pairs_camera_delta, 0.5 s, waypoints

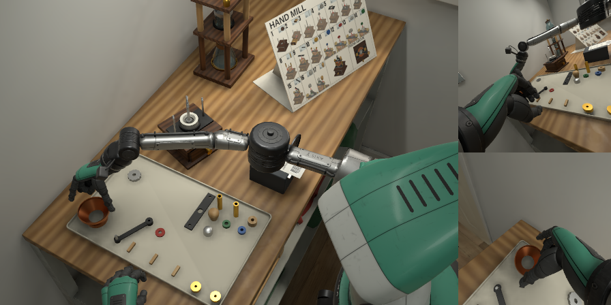R -357 129 1272, -9 85 53, -96 -21 18, 68, tips 15 -10 124, 15 103 124, 6 43 74, -10 40 66, -22 39 59. L -194 297 1091, 14 10 99, 21 97 -13, 16, tips 15 -32 124, 21 -62 125, 4 -62 125, -13 -63 122, -28 -65 109. Base. Camera 2004, -1 -63 -78

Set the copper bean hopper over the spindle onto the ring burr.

R: position x=-1 y=+19 z=+26 rotation rx=+0.0 ry=-0.4 rz=+0.2 grip=-1 thumb thumb_x=+0 thumb_y=+0 thumb_z=+0 index index_x=+0 index_y=+0 index_z=+0 middle middle_x=+0 middle_y=+1 middle_z=-1 ring ring_x=+0 ring_y=+0 ring_z=+0 little little_x=+0 little_y=+0 little_z=+0 | L: position x=+0 y=+0 z=+0 grip=+1 thumb thumb_x=+0 thumb_y=+0 thumb_z=+0 index index_x=+0 index_y=+0 index_z=+0 middle middle_x=+0 middle_y=-1 middle_z=+0 ring ring_x=+0 ring_y=-1 ring_z=+0 little little_x=+0 little_y=+1 little_z=+0 | base forward=+0 left=+0 turn_left=+0.0
